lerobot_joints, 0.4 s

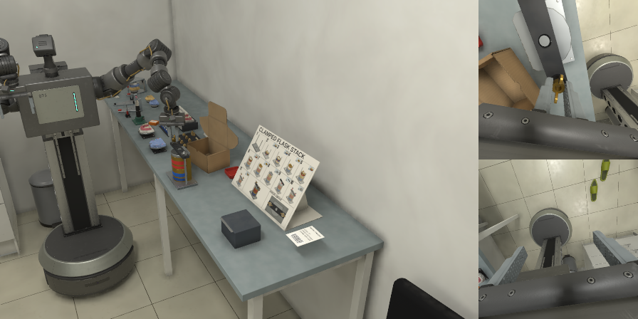R joints 142 31 -89 126 -84 53 -171, 342 -182 351, 0 0 -100, 0 -100 0, 110. L joints -46 144 30 87 -62 36 -78, 557 434 186, 0 0 -100, -49 -87 0, 19. Torso joints 700. Base. Camera 2345 -129 1039, -79 40 -46, 45 89 -1
{"right_j1.pos": 142.3, "right_j2.pos": 30.6, "right_j3.pos": -88.9, "right_j4.pos": 125.8, "right_j5.pos": -83.8, "right_j6.pos": 52.6, "right_j7.pos": -171.1, "right_grip.pos": 100, "left_j1.pos": -45.6, "left_j2.pos": 144.4, "left_j3.pos": 30.1, "left_j4.pos": 86.8, "left_j5.pos": -61.9, "left_j6.pos": 36.2, "left_j7.pos": -78.1, "left_grip.pos": 17, "t1.pos": 699.8, "forward.pos": 0.0, "left.pos": 0.0, "turn_left.pos": 0.0}

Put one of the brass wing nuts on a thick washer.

{"right_j1.pos": 142.4, "right_j2.pos": 30.6, "right_j3.pos": -88.9, "right_j4.pos": 125.9, "right_j5.pos": -83.8, "right_j6.pos": 52.6, "right_j7.pos": -171.1, "right_grip.pos": 100, "left_j1.pos": -45.7, "left_j2.pos": 144.3, "left_j3.pos": 30.2, "left_j4.pos": 87.0, "left_j5.pos": -61.9, "left_j6.pos": 36.1, "left_j7.pos": -77.7, "left_grip.pos": 45, "t1.pos": 699.7, "forward.pos": 0.0, "left.pos": 0.0, "turn_left.pos": 0.0}
